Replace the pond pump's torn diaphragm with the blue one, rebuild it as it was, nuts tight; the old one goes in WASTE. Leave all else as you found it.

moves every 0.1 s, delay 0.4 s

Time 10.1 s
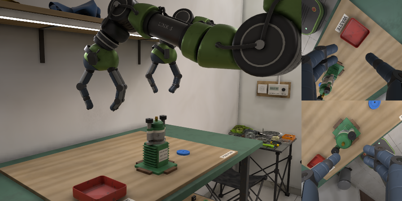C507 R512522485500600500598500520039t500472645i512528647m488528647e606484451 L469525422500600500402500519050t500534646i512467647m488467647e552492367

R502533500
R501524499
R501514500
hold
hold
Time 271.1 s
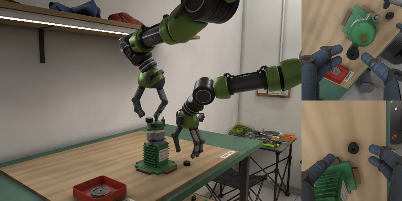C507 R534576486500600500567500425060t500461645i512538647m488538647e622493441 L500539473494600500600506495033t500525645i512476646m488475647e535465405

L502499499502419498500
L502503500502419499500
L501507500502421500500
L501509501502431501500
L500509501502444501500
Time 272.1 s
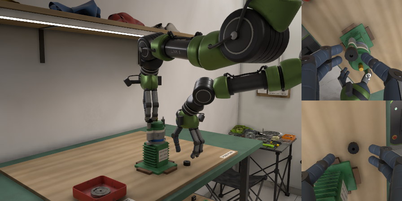C507 R534576486500600500567500425060t500461645i512538647m488538647e622493441 L500542473501600499470501596033t500525645i512476646m488475647e552486384

hold
hold
L501500499t500496500i500504500m500504500
Lt500493500i500507500m500507500
L501500499500501501500t500488497i500509498m500509498
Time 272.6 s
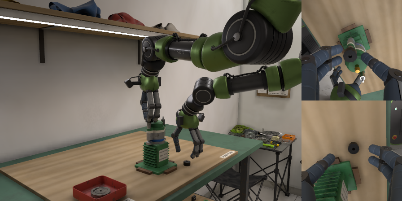C507 R534576486500600500567500425060t500461645i512538647m488538647e622493441 L500542474501600500464501593033t500525645i512476646m488475647e553487384

L501499499500503501500t500498500i500502500m500502500
L501499499500512501500t500499501i500504501m500501501
L501499499500524500500t500485494i500512496m500512496
L502499498500544500500t500468481i500525488m500526488
L502500499500560499500t500461472i500532482m500532483
L502499499501573500500t500464476i500529484m500527486
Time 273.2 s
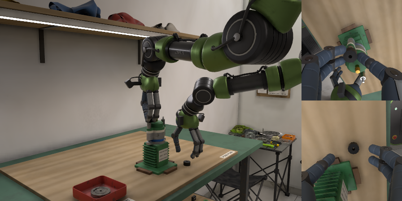C507 R534576486500600500567500425060t500461645i512538647m488538647e622493441 L500542473500600499467500594021t500519645i512481647m488481647e553487384

L502498499501579499500t500466478i500529485
L502498498501581500500t500466478i500530485m500528486
L501498498500582500500t500465478
L501498498499582502500
L501498498499582503500
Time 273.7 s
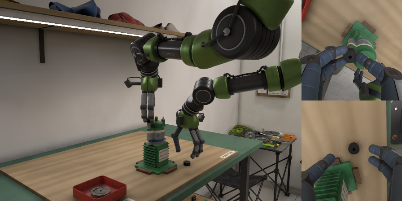C507 R534576486500600500567500425060t500461645i512538647m488538647e622493441 L501543473499600498538502593013t500515643i512484645m488485645e546482388

L501498498499582503500
L501498498499582503500
L500498498499582502500
L500499498499582501500
L499498498499582500500t500466479i500529485
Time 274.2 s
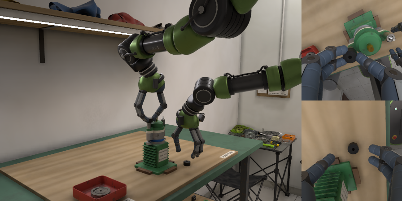C507 R534576486500600500567500425060t500461645i512538647m488538647e622493441 L501543473494600500599506512013t500515643i512485645m488485645e537469402

L499499498499582500500
L499499499499582500500
L499499499499582500500t500467479m500527487
L500499500498582501500
L500499500497582501500
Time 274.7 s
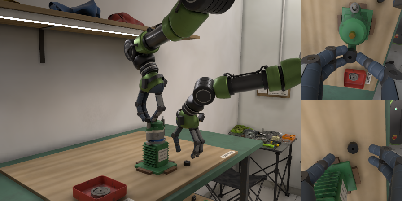C507 R534576485500600500567500425060t500461645i512538647m488538647e622493441 L500543472496600507559508420013t500515643i512485645m488485645e535454414

L500498501496582503500
L501498502496582504500
L501498502497582505500
L502498502497582505500
L502498502499583505500
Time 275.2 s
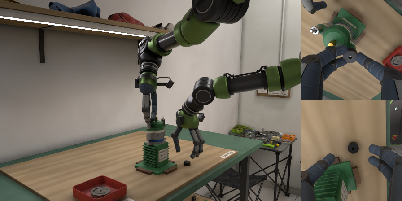C507 R534576485500600500567500425060t500461645i512538647m488538647e622493441 L500543472504600506459507409013t500515643i512485645m488485645e544465411

L502498501500583504500
L502498500501582503500
L502498500501580503500
L502498501502570503500
L501498501502556503500
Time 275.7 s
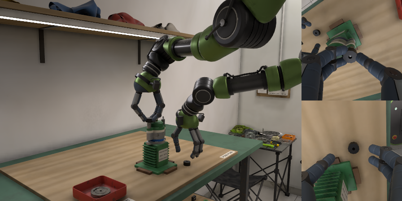C507 R534576486500600500567500425060t500461645i512538647m488538647e622493441 L500543473503600500400503492013t500515643i512485645m488485645e553480396

L501497501502537502500
hold
hold
hold
hold
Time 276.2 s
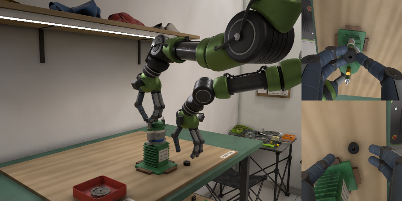C507 R534576486500600500567500425060t500461645i512538647m488538647e622493441 L500543473501600499429502571013t500515643i512485645m488485645e555486386

Lt500468480i500530484
Lt500475487i500523489m500520491
Lt500491496i500508497m500507497
L500497500501498501500t500501500i500499500m500499500
L500495499501488501500t500502500i500498500m500498500
L500492499500475500500t500503500i500498500m500498500
L501489498500456500500t500504500i500498500m500498500
L501488498500439500500t500506501i500496500m500495500
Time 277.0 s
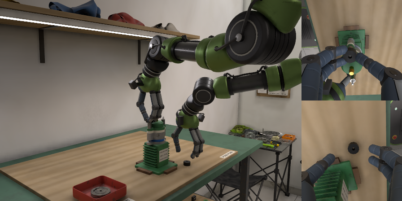C507 R534576486500600500567500425060t500461645i512538647m488538647e622493441 L500543473500600499435501576015t500515643i512483646m488484646e555487385

L501490498500427500500i500496500
L500493499500422501500t500504501
L499496499500419500500t500503501
L499498499500419500500
L499498498500418499500i500499500
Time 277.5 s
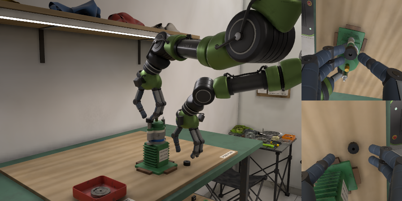C507 R534576486500600500567500425060t500461645i512538647m488538647e622493441 L500540473501600500408501540026t500521644i512478646m488479646e555484390

L500498497501419498500
L500499497501419498500
L501501496501419499500
L502503497501419499500
L502503496500419500500
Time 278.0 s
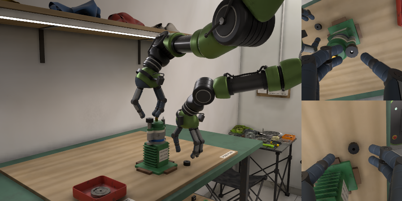C507 R534576486500600500567500425060t500461645i512538647m488538647e622493441 L500539473502600502420503440032t500525645i512476646m488476646e549472406

L502501497499418500500
L502499497499418499500
L502496497499418499500
L503495496499418499500
L503493497500419498500
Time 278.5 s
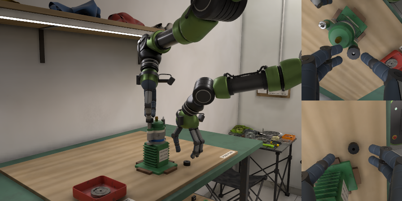C507 R534576486500600500567500425060t500461645i512538647m488538647e622493441 L500541473499600507513507401032t500525645i512475646m488476646e538455415

L503493497500419497500
L503494498500419496500
L502495499501419495500
L502497499502419495500
L501498499502419496500
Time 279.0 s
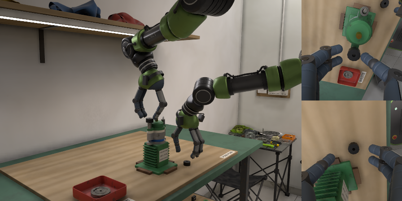C507 R534576486500600500567500425060t500461645i512538647m488538647e622493441 L500540473494600502593506464032t500525645i512475646m488476646e535463407

L502498499502419497500
L502499499502419498500
L502503499502419499500
L501507500502421500500
L501509501502431501500
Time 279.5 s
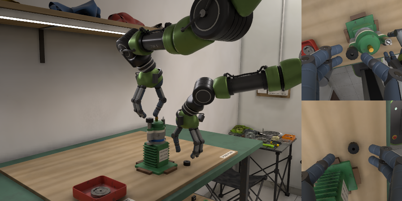C507 R534576486500600500567500425060t500461645i512538647m488538647e622493441 L500539473498600499577502564032t500525645i512475646m488476646e542478393

L501509502502444501500
L501507502502464501500
hold
hold
hold
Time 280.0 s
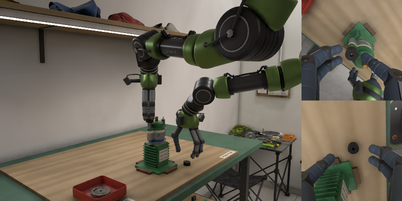C507 R534576486500600500567500425060t500461645i512538647m488538647e622493441 L500541473500600498487502599032t500525645i512475646m488476646e552486384

L501499499500499500500
hold
L501499499
Lt500497500i500504500m500503500
L501499498t500493500i500507500m500506500
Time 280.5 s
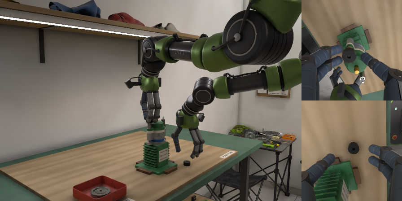C507 R534576486500600500567500425060t500461645i512538647m488538647e622493441 L500543473500600500464500593032t500525645i512475646m488476646e553487384

L502499498t500489497i500508498m500508498
Lt500498500i500502500m500502500
L502499498500503500500t500497501i500504501m500498501
L501499499500512500500t500503502i500503501
L501499499500525500500i500504500
L502500499500544500500t500486494i500510496m500512496
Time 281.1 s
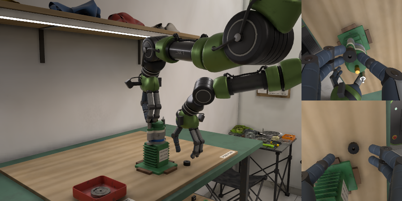C507 R534576486500600500567500425060t500461645i512538647m488538647e622493441 L500543473500600500463500593019t500518644i512482646m488481646e553487384

L502500499500560500500t500479490i500515493m500518493
L502499500500572500500t500481491i500513494m500515494
L502499499501578500500t500479490i500515494m500513495
L502498499500581500500t500476488i500517493m500517494
L502498499500582500500t500472484i500521490m500521491
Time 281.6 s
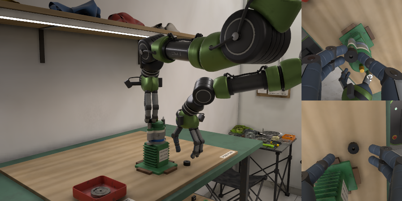C507 R534576486500600500567500425060t500461645i512538647m488538647e622493441 L500543473500600499499501600016t500517645i512485646m488484645e550486385

L502498499499582502500t500468481i500524488m500524489
L502499498498582502500t500466479i500527486m500527487
L501498497499582503500t500464476i500529484m500529485
L501498497499582503500m500530485
L500498497500582502500i500530484
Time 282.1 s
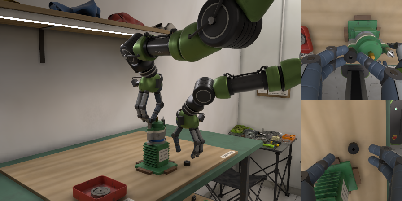C507 R534576486500600500567500425060t500461645i512538647m488538647e622493441 L501543473497600499585504552014t500516643i512485645m488484645e540475396

L500498497499582501500t500464476i500530483m500531484
L500498497499582500500
L500498497499582500500
L500498498499582500500t500463475i500531482m500532483
L500498498499582501500
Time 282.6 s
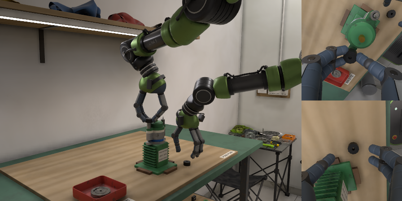C507 R534576486500600500567500425060t500461645i512538647m488538647e622493441 L501543472493600505587508451013t500515643i512486645m488483645e535460410

L500498499498582501500
L500498500497582502500
L500498501496582503500
L501497501496582504500
L502497501496582505500
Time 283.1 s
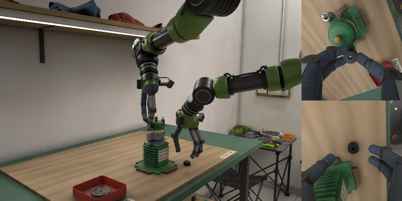C507 R534576486500600500567500425060t500461645i512538647m488538647e622493441 L500543472501600508500508400013t500515643i512486645m488484645e540460413

L502498501497582506500
L502498501499582506500
L502498500500582504500
L502498500501582503500
L501497501501580503500
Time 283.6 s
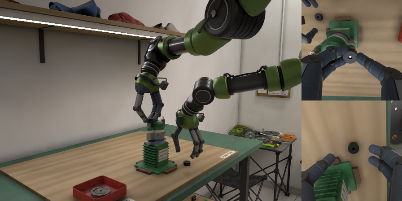C507 R534576486500600500567500425060t500461645i512538647m488538647e622493441 L500543473504600501413504452013t500515643i512486645m488484645e550475403

L501497501502570503500
L501497501503556503500
L501497500503537502500t500464476m500532482
L501497500
hold
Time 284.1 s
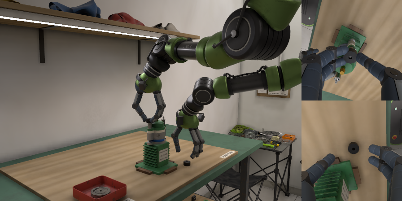C507 R534576486500600500567500425060t500461645i512538647m488538647e622493441 L500543473502600498414503551013t500515643i512486645m488484645e555485388

L501497500501503501500
hold
hold
R501502498t500504500i500496500m500496500 Lt500465478i500529484m500530484
R501506498t500505500i500495500m500495500 Lt500470483i500525487m500526487
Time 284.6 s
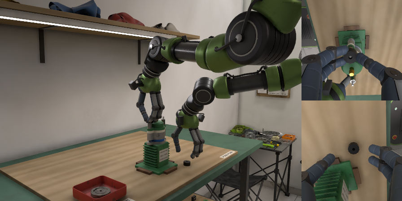C507 R534576486500600500567500425060t500461645i512538647m488538647e622493441 L500543473501600499435501576013t500515643i512486645m488484645e555487385

R501514498t500505500i500495500m500495500 Lt500474487i500522490m500523489
R501520498t500505500i500495500m500495500
R501521499t500505500i500495500m500495500
R501519499t500505500i500495500m500495500
R501512499t500505500i500495500m500495500 Lt500474487i500521490m500522490
Rt500505500i500495500m500495500 Lt500471484i500524488m500525488
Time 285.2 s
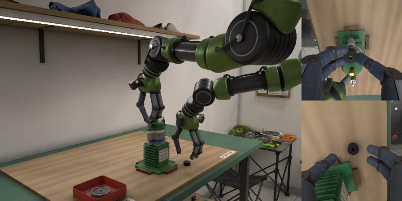C507 R534579485500600500567500425051t500466645i512534647m488534647e621492442 L500543473500600499435501576014t500516644i512486645m488484645e555487385

Rt500505500i500495500m500495500 Lt500468481i500526487m500528486
Rt500504500i500495500m500495500 Lt500465477i500529484m500530483
Rt500504500i500495500m500495500 Lt500465478
Rt500504500i500495500m500495500 Lt500469482i500525487m500527486
Rt500504500i500495500m500495500 Lt500474487i500522490m500523489
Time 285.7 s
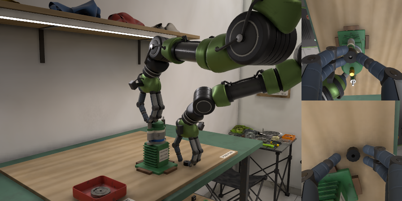C507 R534585485500600500567500425036t500473645i512526647m488526647e619492442 L500543473500600500435501576014t500516644i512486645m488484645e555487384

Rt500504500i500495500m500495500 Lt500470483i500525487m500526486
Rt500504500i500495500m500495500 Lt500466479i500528485m500529484
Rt500504500i500495500m500494500 Lt500465478i500529484m500531483
Rt500499500i500494500m500494500
Rt500502499i500498499m500498499
